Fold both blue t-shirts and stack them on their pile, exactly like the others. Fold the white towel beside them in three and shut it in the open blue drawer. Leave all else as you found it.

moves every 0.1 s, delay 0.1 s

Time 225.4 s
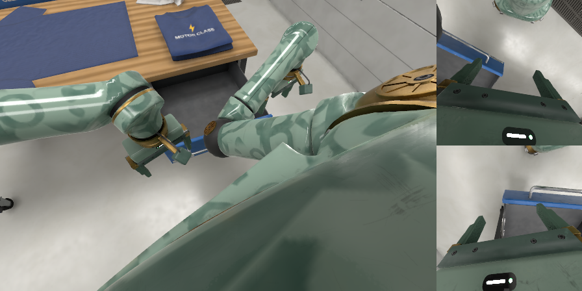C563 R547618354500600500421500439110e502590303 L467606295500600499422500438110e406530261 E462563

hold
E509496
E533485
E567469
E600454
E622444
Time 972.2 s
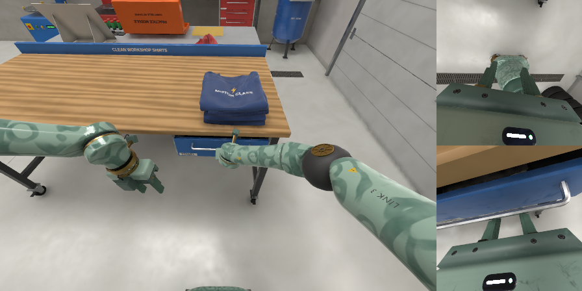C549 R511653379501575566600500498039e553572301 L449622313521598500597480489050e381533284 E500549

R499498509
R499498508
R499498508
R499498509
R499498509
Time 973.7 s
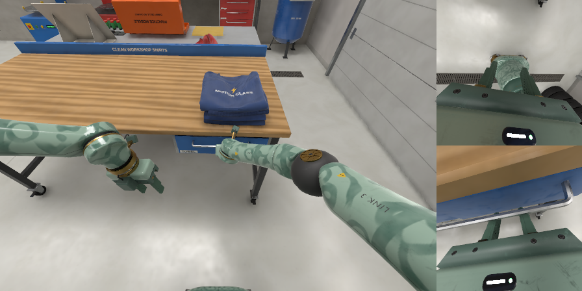C549 R511654384501576565600501497039e548574299 L449622313521598500597480489050e381533284 E500549

R506494473497499499521 L500499499500500500510
R508493466496499499500 L501499499
R508492466496500500506 L500499500500500500506
R511489470494500502500 L500500500
R515485473492499503506 L500500500500500500506
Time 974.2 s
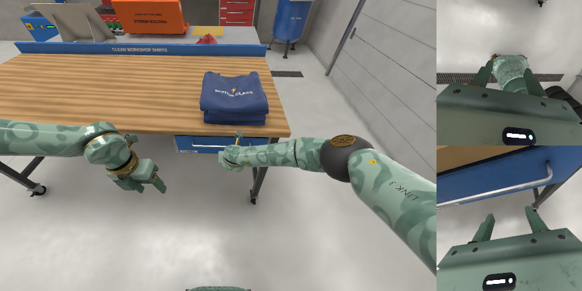C549 R514650369501579561600501498066e562567303 L449622313521598499597479489066e381533284 E500549

R517482474492499503500
R517482474491499503506 L500499499500500500506
R517482474491499503500e531478499
R518481474491499504506e531478497 L500499500500500500506
R518481474491499504500
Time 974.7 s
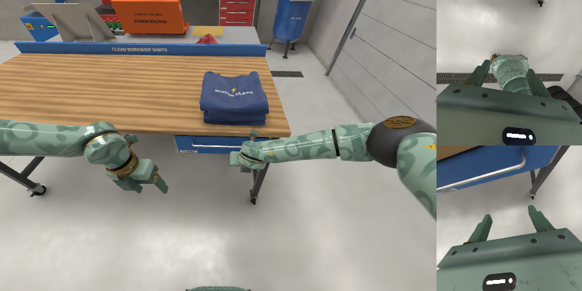C549 R522641356495587549600506500084e580556304 L449622313521598499597479489084e381533284 E500549

R517481475491499503506 L500499499501500500506
R517481475492499503500 L500500499
R517482474492499504504 L500500500500500500504
R519484473491499503500
R522487474490498502504 L500499499500500500504
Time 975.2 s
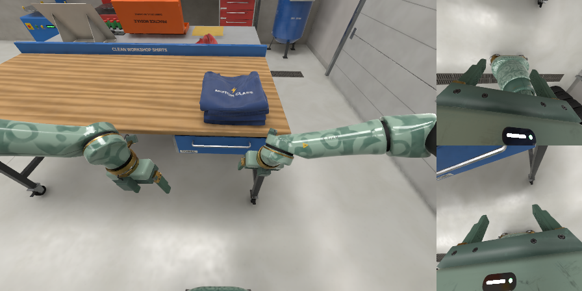C549 R532631342487592536599513500094e596547299 L449622313521598500597479489094e381533284 E500549

R523488473489497502500
R522488473490497502504 L500499499500500500504
R522488473490497502500e523486483
R523488473490497502504 L500500500500500500504
R523488473490497502500 L500500500
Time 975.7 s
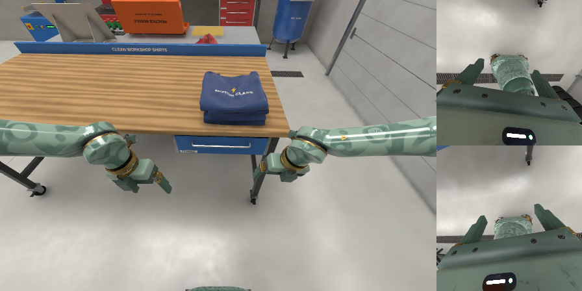C549 R544624328483597519598517503106e610540290 L449622313521598499597479489106e381533284 E500549

R523488473490498502504 L500500500500500500504
R523487473490498502500
R521488475490497502500
R512493484 L500499499
R504498494
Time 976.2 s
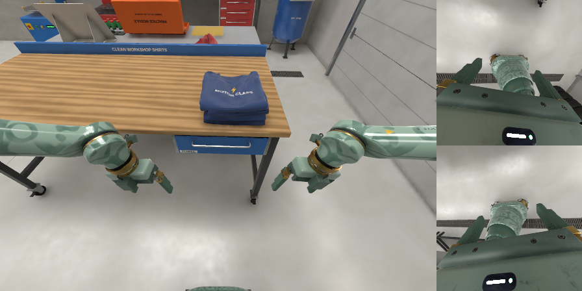C549 R555618315479598502598521505110e621536279 L449622313521598499597479489110e381533284 E500549

hold
hold
hold
hold
hold
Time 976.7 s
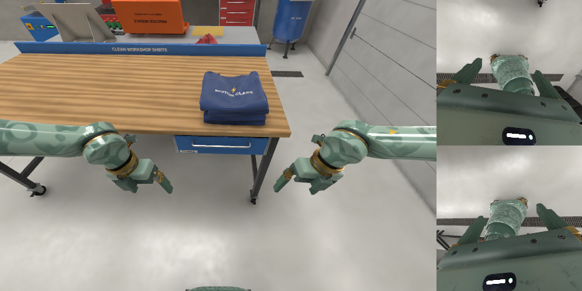C549 R556618314479598501598521505110e622536277 L449622313521598499597479489110e381533284 E500549

hold
hold
hold
hold
hold
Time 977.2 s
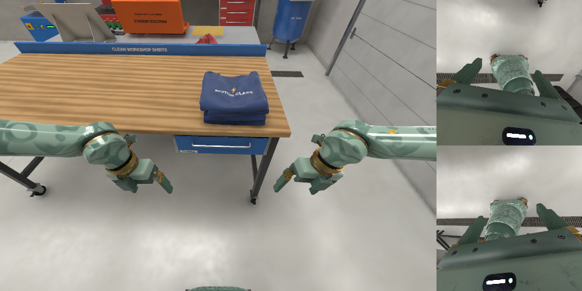C549 R556618314479598501598521505110e622536277 L449622313521598499597479489110e381533284 E500549

done
